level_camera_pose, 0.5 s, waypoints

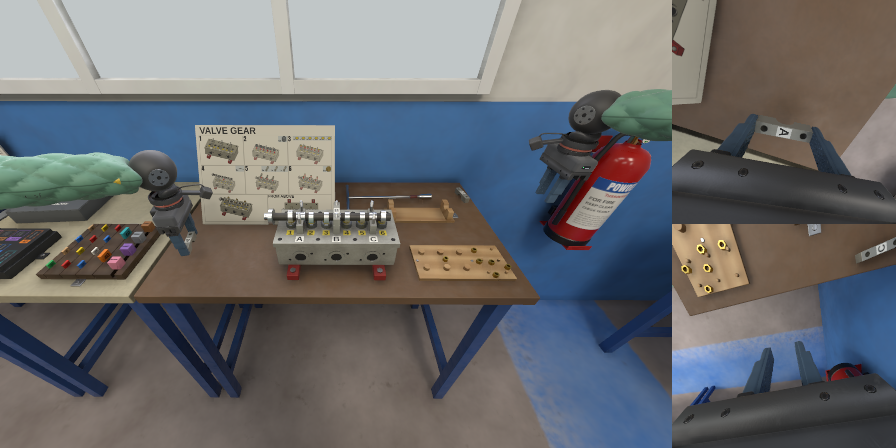R 562 380 587, 0 100 0, 1 0 100, 31. L -397 479 511, 0 100 0, 15 0 -99, 71. Base. Head 0 39. Camera 532, 0 64 77, 100 0 0
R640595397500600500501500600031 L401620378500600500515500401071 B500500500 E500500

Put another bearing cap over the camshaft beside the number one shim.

L416609378500600500569500427061
